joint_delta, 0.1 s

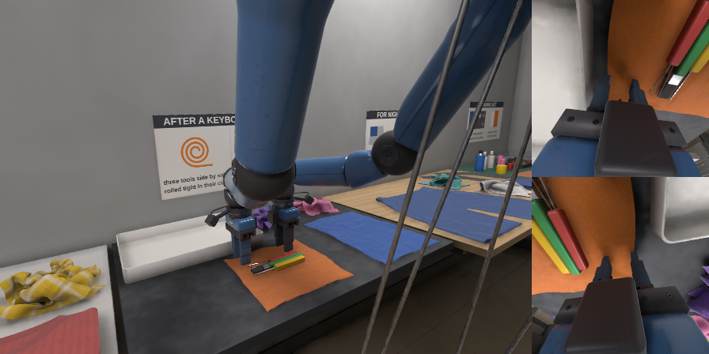R joints -18 23 60 0 -83 -72, 542 -69 13, 0 0 -100, 100 -1 0, 36. L joints -17 23 60 0 -83 -73, 546 73 13, 0 0 -100, -100 0 0, 36. Torso joints 767. Base. Camera -127 381 388, 84 -50 -20, -51 -86 -4

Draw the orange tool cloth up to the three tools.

R499498500500502501495 L500498500500503500495 B500500500
